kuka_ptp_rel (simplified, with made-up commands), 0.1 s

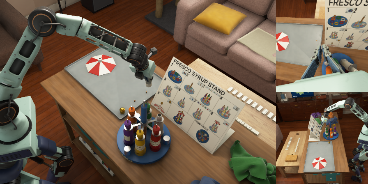R joints -31 42 -39 91 60 51 -83, 649 135 240, 29 33 -90, 75 -66 0, 6. Torso joints 364. Base. Camera 376 -715 1184, 16 63 -76, 97 -26 -1

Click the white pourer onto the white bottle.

PTP_REL {A1 3.18, A2 -0.33, A3 0.47, A4 -0.90, A5 -0.80, A6 2.30, A7 -2.93}
GRIP(0.0)
